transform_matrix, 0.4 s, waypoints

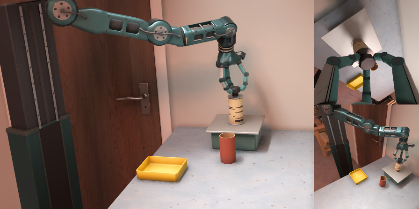R 499 448 1104, 27 -14 -95, 64 -71 28, 39, tips 0 -27 151, 25 14 152, -24 14 152. Base. Camera 1188 -1131 1570, -53 80 -28, 84 53 -8
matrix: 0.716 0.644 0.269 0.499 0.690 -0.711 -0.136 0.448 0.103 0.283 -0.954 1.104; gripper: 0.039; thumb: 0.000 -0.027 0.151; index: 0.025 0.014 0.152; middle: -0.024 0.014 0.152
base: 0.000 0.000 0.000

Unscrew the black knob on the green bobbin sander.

matrix: -0.184 0.918 0.350 0.499 0.981 0.149 0.125 0.446 0.063 0.367 -0.928 1.105; gripper: 0.023; thumb: 0.000 -0.013 0.146; index: 0.004 0.003 0.143; middle: -0.004 0.003 0.143
